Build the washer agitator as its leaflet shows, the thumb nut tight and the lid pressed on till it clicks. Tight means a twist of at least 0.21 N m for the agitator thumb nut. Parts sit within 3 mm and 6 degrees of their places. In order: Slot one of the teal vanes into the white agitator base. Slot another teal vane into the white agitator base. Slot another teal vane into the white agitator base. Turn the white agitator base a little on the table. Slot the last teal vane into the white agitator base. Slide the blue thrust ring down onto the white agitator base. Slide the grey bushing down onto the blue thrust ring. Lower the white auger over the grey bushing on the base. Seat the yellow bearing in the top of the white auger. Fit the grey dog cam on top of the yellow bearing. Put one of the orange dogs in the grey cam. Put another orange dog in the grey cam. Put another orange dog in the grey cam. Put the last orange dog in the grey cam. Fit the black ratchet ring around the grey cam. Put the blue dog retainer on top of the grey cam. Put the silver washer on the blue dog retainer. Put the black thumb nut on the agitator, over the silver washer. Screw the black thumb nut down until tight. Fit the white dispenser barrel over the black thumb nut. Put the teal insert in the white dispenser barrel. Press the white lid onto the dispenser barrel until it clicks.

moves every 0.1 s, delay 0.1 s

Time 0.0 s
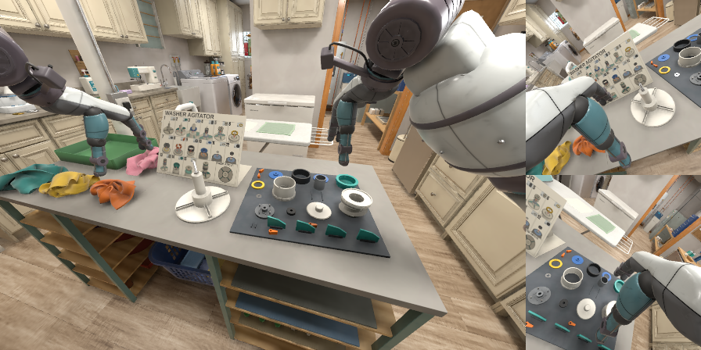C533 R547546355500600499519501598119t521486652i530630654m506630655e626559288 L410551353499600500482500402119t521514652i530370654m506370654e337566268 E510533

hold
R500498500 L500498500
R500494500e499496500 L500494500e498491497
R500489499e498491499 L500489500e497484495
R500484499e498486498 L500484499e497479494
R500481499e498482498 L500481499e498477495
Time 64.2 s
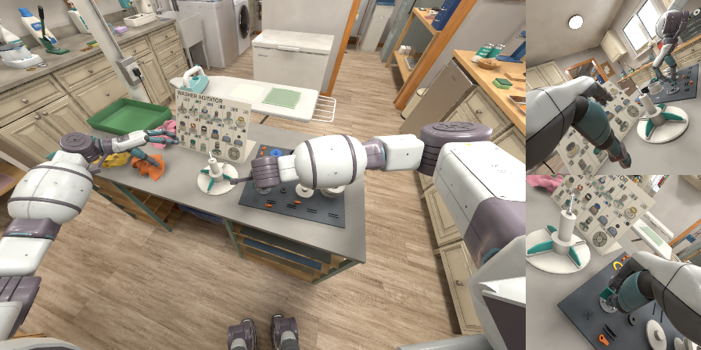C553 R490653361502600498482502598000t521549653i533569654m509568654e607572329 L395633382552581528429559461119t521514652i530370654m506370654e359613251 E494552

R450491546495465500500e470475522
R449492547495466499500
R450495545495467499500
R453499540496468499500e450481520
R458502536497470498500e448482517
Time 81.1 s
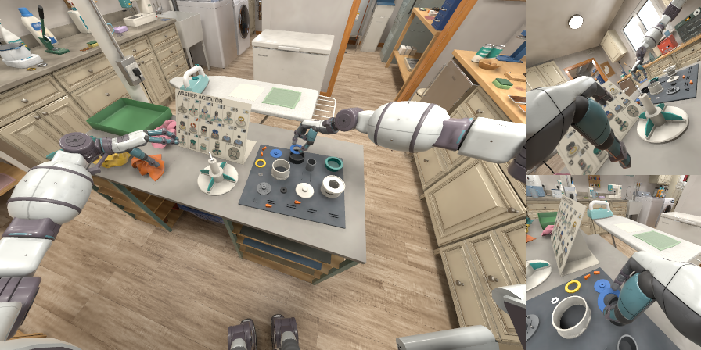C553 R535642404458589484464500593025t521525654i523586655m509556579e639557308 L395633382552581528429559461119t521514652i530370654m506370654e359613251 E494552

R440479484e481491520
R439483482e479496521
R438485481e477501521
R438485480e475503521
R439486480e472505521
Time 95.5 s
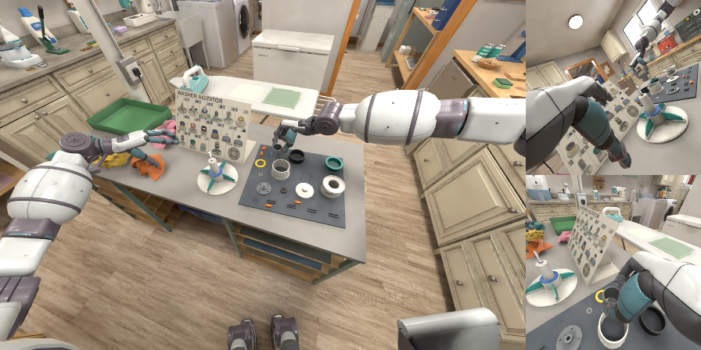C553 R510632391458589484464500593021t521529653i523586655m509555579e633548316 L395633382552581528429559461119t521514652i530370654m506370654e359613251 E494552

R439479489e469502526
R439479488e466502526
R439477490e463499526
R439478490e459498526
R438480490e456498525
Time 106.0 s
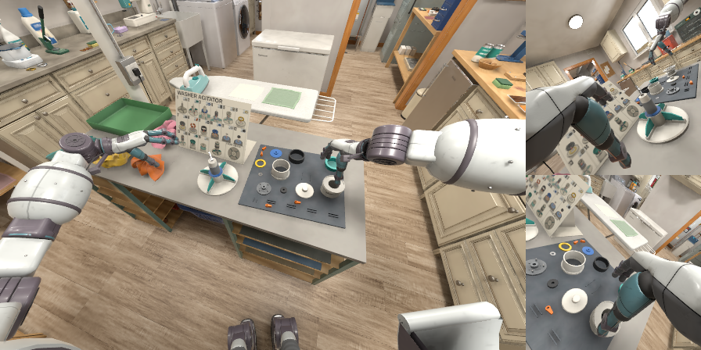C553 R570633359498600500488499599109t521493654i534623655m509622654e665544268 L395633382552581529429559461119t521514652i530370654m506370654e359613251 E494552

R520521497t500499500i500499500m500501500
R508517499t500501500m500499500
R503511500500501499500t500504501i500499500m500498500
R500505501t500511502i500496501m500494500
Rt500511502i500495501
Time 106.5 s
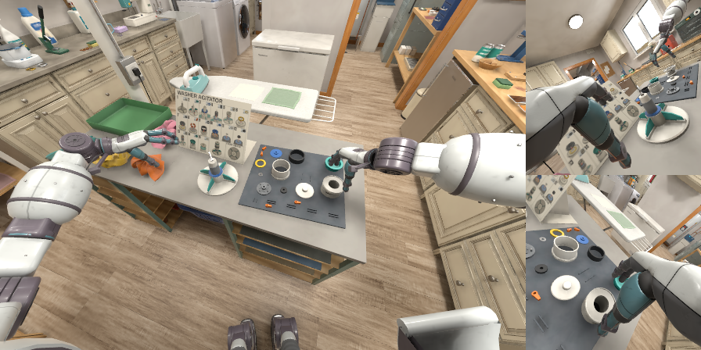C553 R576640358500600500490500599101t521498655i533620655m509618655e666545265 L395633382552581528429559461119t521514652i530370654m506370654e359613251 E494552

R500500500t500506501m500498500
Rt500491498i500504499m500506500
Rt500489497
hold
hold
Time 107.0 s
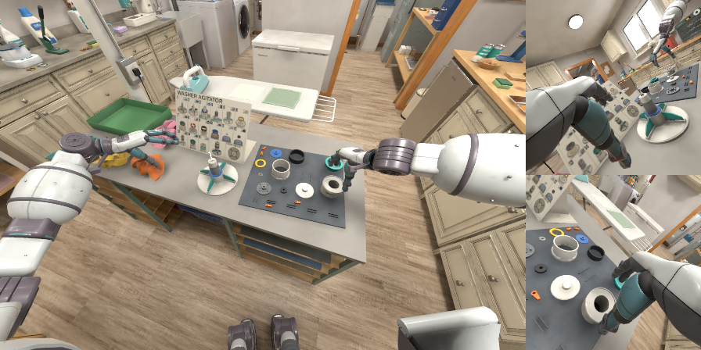C553 R576640358500600500490500599106t521495654i534622655m509622655e666545265 L395633382552581528429559461119t521514652i530370654m506370654e359613251 E494552

R500505500
R500512501
R500521501
R500526501
R500527501
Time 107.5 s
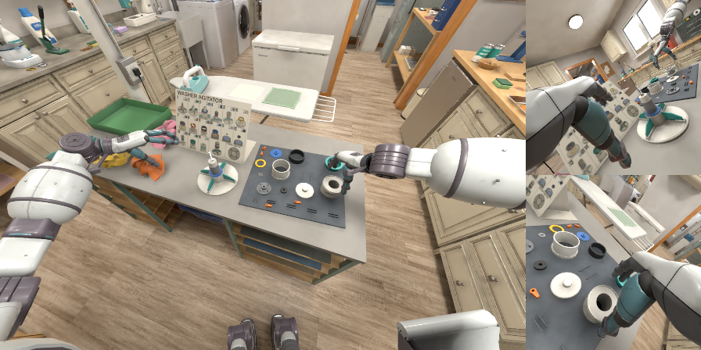C553 R576648358500600500490500599108t521493653i534622655m509622655e665547268 L395633382552581528429559461119t521514652i530370654m506370654e359613251 E494552

R500524500
R500517499
R500511500
hold
R500502500
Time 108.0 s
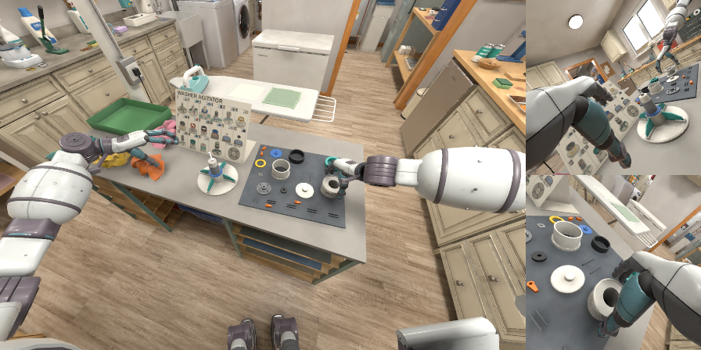C553 R576656358500600500490500599108t521493653i533622655m509622655e664549271 L395633382552581528429559461119t521514652i530370654m506370654e359613251 E494552

hold
Rt500504500i500497500m500497500
Rt500506500i500495500m500496500
Rm500496500
Rt500505500i500496500m500496500
Rt500505500i500496500m500495500
Rt500505500i500496500m500495500
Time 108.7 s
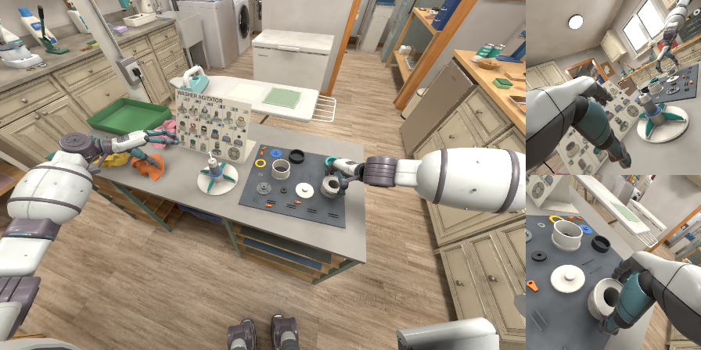C553 R576656358500600500490500599095t522501653i533616655m509617655e664549271 L395633382552581528429559461119t521514652i530370654m506370654e359613251 E494552

Rt500505500i500496500m500495500
Rt500505500i500496500m500495500
Rt499500500i500501500m500495500
Rt500505500i500498500m500498499
Rt500515500i500494500m500495499
Rt501525500i499489501m500491499
Rt501526499i499488500m500489499
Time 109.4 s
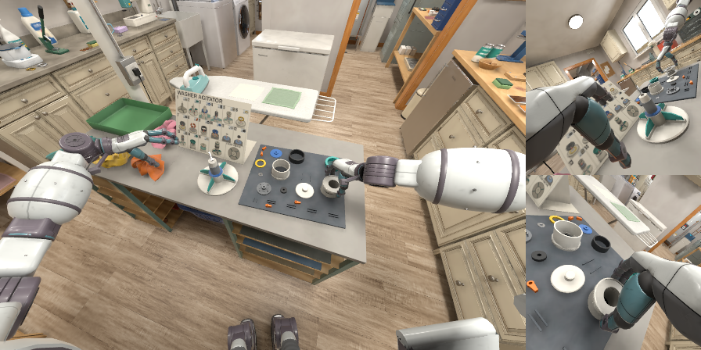C553 R576656358500600500490500599085t521507653i534612655m509612654e664549271 L395633382552581528429559461119t521514652i530370654m506370654e359613251 E494552

Rt502526499i499486500m500487499
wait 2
R500496500
R499492500
R492485501e499494503
R483481503e496493511
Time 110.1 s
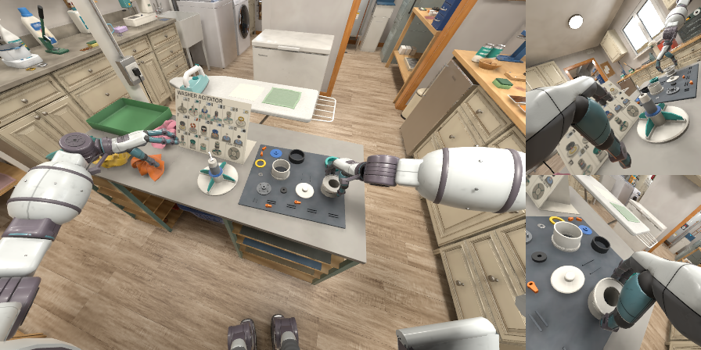C553 R576654358500600500490500599084t521507653i534612654m509611654e664548271 L395633382552581528429559461119t521514652i530370654m506370654e359613251 E494552

R468477506499500500500
R455477507
R445475510499499499500
R440477510e470497553
R437478510498500500500e465495556
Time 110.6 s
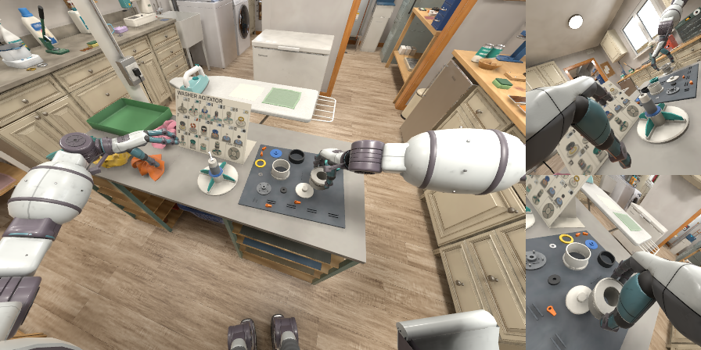C553 R555642362500600499489501599084t521506653i534612654m509611654e654547290 L395633382552581528429559461119t521514652i530370654m506370654e359613251 E494552

R438477511e461496554
R438478511499500500500e458495552
R438478510499500500500e454493550
R438477510e451492547
R438478510499499500500e449491544
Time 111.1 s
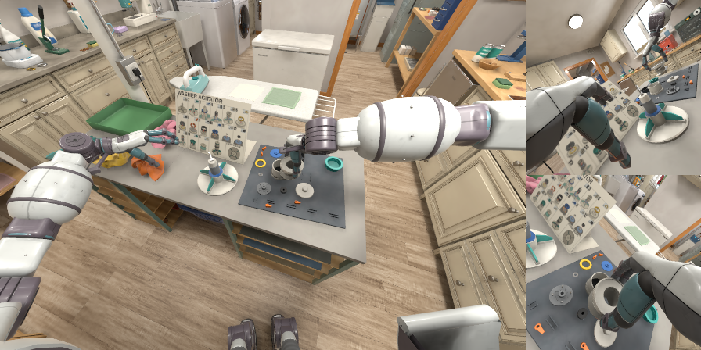C553 R522631368500600496490504599084t521506653i534612654m509611654e631544317 L395633382552581528429559461119t521514652i530370654m506370654e359613251 E494552

R438477511499499500500e447491540
R438477510e445491536
R438476511499500500500e444490533
R439479510e443491529
R439478510e443491525
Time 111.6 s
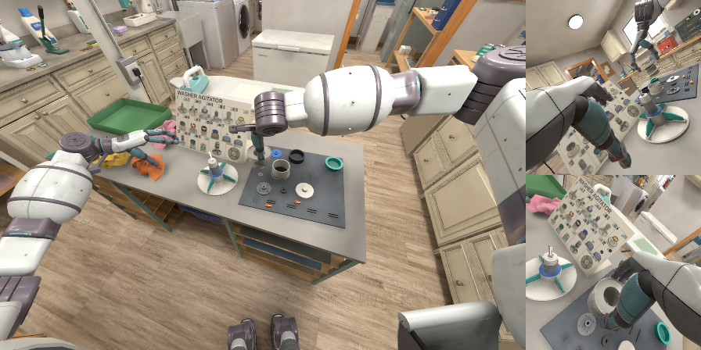C553 R489619373501600494489506599084t521506653i534612654m509611654e602539336 L395633382552581528429559461119t521514652i530370654m506370654e359614251 E494552

R438476511500500500500e442489521
R438478510499500500500e441491519
R439479510e442492515
R444483509e446494511
R451489508500500501500e453496507
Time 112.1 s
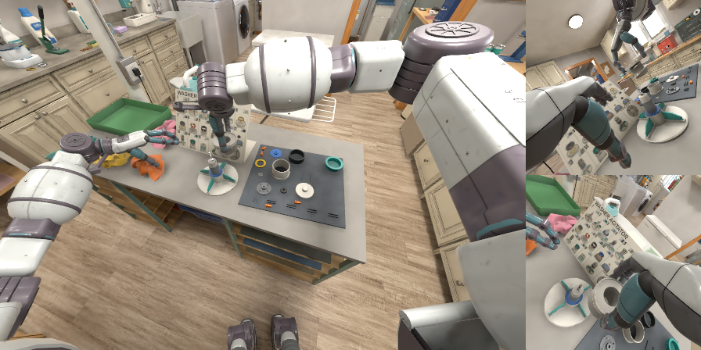C553 R457608378501600492490508599084t521506653i534612654m509611654e572534345 L395633382552581528429559461119t521514652i530370654m506370654e359613251 E494552

R465500506
R478507504
R491510502500499500500
R498509501
hold
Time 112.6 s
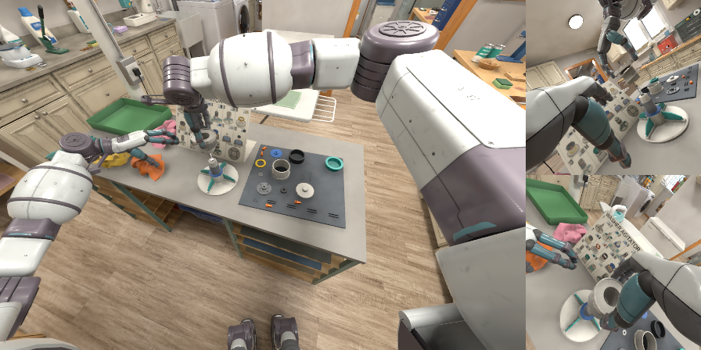C553 R443609381502600491489509599084t521506653i534612654m509611654e561537347 L395633382552581528429559461119t521514652i530370654m506370654e359613251 E494552

hold
hold
R500500500
hold
hold
hold
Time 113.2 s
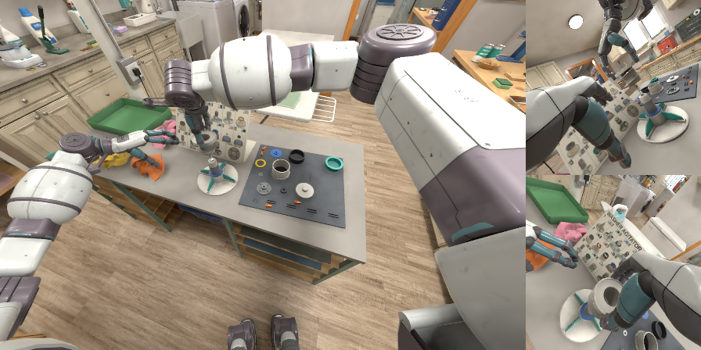C553 R443610381501600492489509599084t521506653i534612654m509611654e561537347 L395633382552581528429559461119t521514652i530370654m506370654e359613251 E494552

hold
R501503501
R503507502500501501500
R503514501
R501519500e499508500
R500524500e497510500
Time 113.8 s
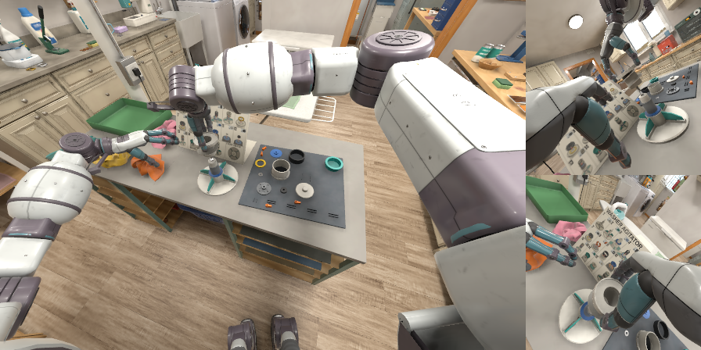C553 R444615381500600491490509599084t521506653i534612654m509611654e561540347 L395633382552581528429559461119t521514652i530370654m506370654e359613251 E494552

R499526500e497513500
R500528500e497516500
R500526500e498514500
R501518501
R500513500t503525498
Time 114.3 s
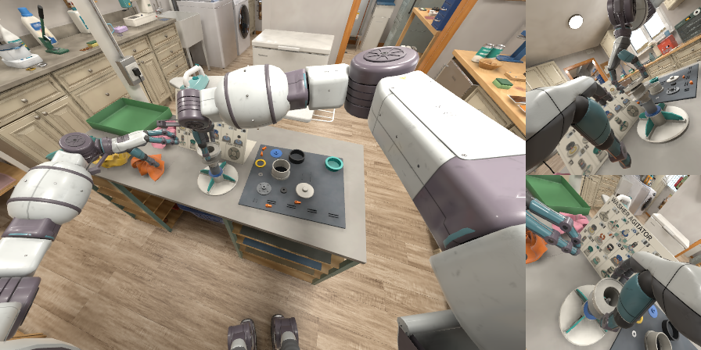C553 R444628381500600491490509599084t521506653i534612654m509611654e560547347 L395633382552581528429559461119t521514652i530370654m506370654e359613251 E494552

R500508500
R500505499
R500503499
R500501498
R500501497
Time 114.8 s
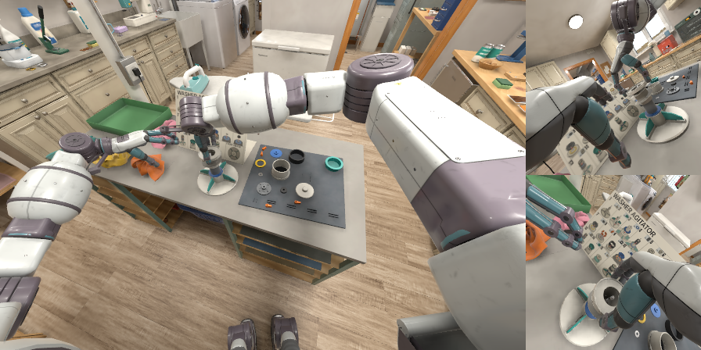C553 R444631381500600492490508599084t523506653i534612654m509611654e560549347 L395633382552581528429559461119t521514652i530370654m506370654e359613251 E494552

R501500497
R501501496502500500500
R500502495504500500500
R500503495505500501500
R500503496505500501500
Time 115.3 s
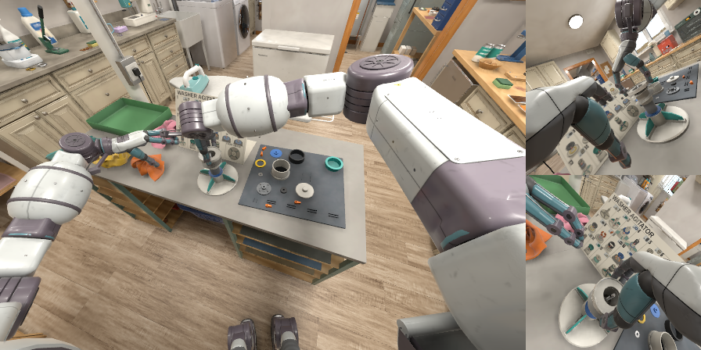C553 R444632379500600497490503599084t523507653i534612654m509611654e560549346 L395633382552581528429559461119t521514652i530370654m506370654e359613251 E494552

R500503497503500500500t500525498
hold
hold
R500500500
hold
R501503500
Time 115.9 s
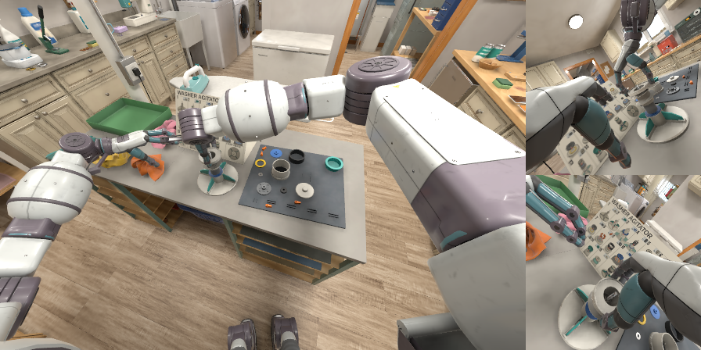C553 R444633379500600500490500599084t522507653i534612654m509611654e560550346 L395633382552581528429559461119t521514652i530370654m506370654e359613251 E494552

R501508500e499502500
R500516500e498506499
R499520500e497510499
R500518500e498510499
R501514500
